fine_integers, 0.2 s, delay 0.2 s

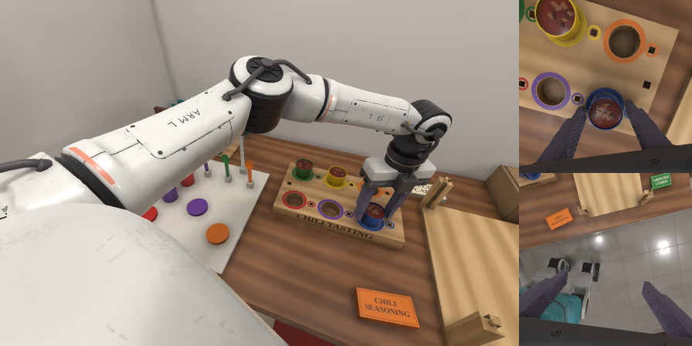R 299 -250 386, 0 0 -100, 0 -100 0, 128. L 586 83 67, 0 0 -100, 73 -68 0, 68. Base. Head 43 42. Camera 131 56 526, 54 50 -67, 68 -74 0
29942,-25039,38630,-31415,-3,0,12800,58552,8295,6675,28815,12495,-18,6789,0,0,0,7427,7399

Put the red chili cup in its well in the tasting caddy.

29944,-25039,38624,-31416,-4,1,12800,57533,9401,9851,28815,12493,-15,6789,-2,-3,-3,7425,7399
